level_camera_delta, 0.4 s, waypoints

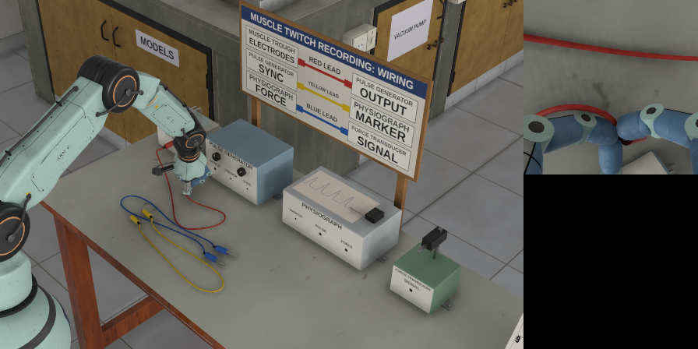R -191 1285 1705, -5 94 34, 12 -33 94, 2, tips 0 -2 133, 11 7 133, -10 5 131. Base. Camera 1308, 0 59 81, 100 -1 0

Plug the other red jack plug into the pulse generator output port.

R503523491472494493498t500504497i495496497m503498498 B500500500
